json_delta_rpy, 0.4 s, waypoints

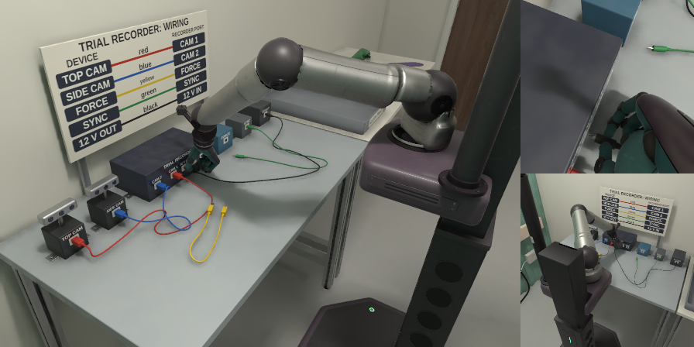R 673 119 832, 35 39 -85, -2 -90 -43, 1, tips 18 35 106, 19 56 109, 7 46 62, -11 44 56, -22 42 50. Base. Camera -41 916 1502, 42 -73 -54, -85 -52 3

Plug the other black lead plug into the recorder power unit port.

{"arm": {"position": {"x": 1.4, "y": -0.6, "z": 0.0}, "rotation": {"roll": -0.4, "pitch": 0.9, "yaw": -1.1}, "grip": 0.00, "thumb": {"thumb_x": 0.9, "thumb_y": 8.2, "thumb_z": -4.1}, "index": {"index_x": 1.2, "index_y": -9.0, "index_z": -5.1}, "middle": {"middle_x": 0.0, "middle_y": 0.0, "middle_z": -0.1}, "ring": {"ring_x": -0.2, "ring_y": 0.2, "ring_z": -0.2}, "little": {"little_x": 0.4, "little_y": 0.0, "little_z": -0.1}}, "base": {"forward": 0.0, "left": 0.1, "turn_left": 0.0}}
